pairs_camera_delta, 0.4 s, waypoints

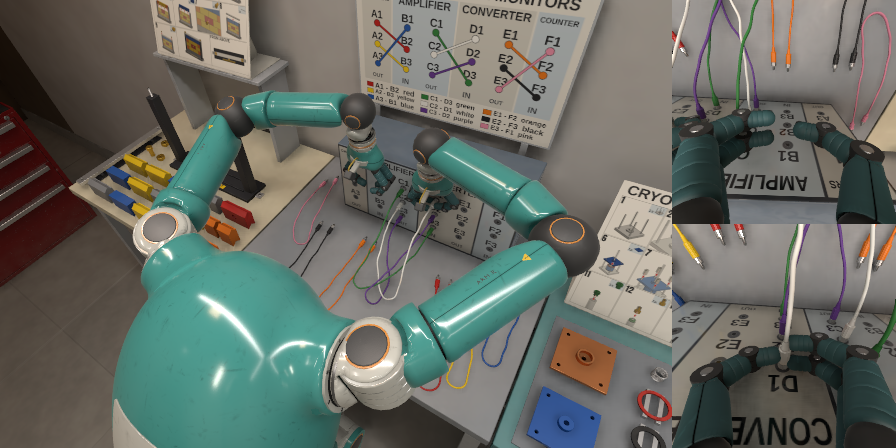R 236 -41 981, 21 47 86, -89 -27 37, 4, tips 0 -11 128, 12 10 130, -12 10 130. L 84 -91 997, 17 58 80, -83 -36 43, 18, tips 0 18 130, 12 -17 131, -12 -17 131. Base. Camera 868, -10 -67 -74

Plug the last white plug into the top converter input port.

R: position x=+4 y=-5 z=+4 rotation rx=+0.1 ry=+0.0 rz=+0.1 grip=-4 thumb thumb_x=+0 thumb_y=+12 thumb_z=-7 index index_x=+0 index_y=-9 index_z=-5 middle middle_x=+0 middle_y=-10 middle_z=-5 | L: position x=+1 y=-1 z=+1 rotation rx=-0.1 ry=+0.0 rz=+0.0 grip=-1 thumb thumb_x=+0 thumb_y=+1 thumb_z=+0 index index_x=+0 index_y=+0 index_z=+0 middle middle_x=+0 middle_y=+0 middle_z=+0 | base forward=+0 left=+0 turn_left=+0.0
